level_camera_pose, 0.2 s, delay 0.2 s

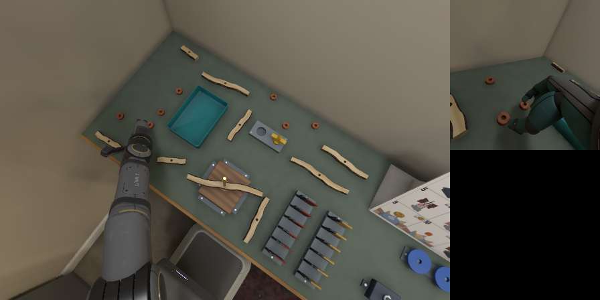R -292 663 213, -42 90 7, 17 0 99, 24, tips 12 14 105, 13 64 106, 5 36 62. Base. Camera 729, 0 97 23, 100 0 0
R427666303458590507517500599024t500500500i500500500m500500500 B500500500

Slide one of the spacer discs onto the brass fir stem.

R425671304458590508519500598024
